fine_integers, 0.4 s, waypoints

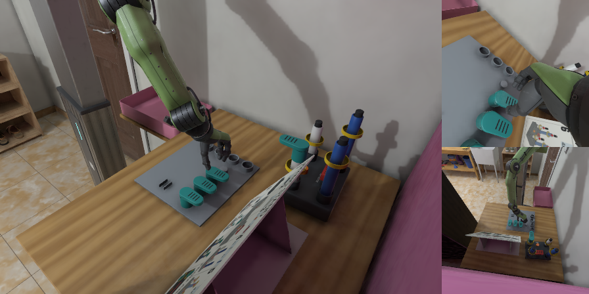R 57 -594 103, -5 -13 -99, 99 14 -7, 47, tips 15 16 124, 24 78 125, 6 78 125, -10 40 66. Base. Camera -366 -1090 662, 53 59 -61, 75 -67 0
5677,-59414,10267,20215,23380,-2085,4729,1483,1562,12428,2359,7773,12518,616,7810,12530,-977,4029,6638,0,0,0

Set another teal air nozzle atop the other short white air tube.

5619,-59396,5941,20255,23378,-2136,4787,1493,1524,12418,2361,7739,12516,695,7793,12504,-979,4028,6589,-10,0,4
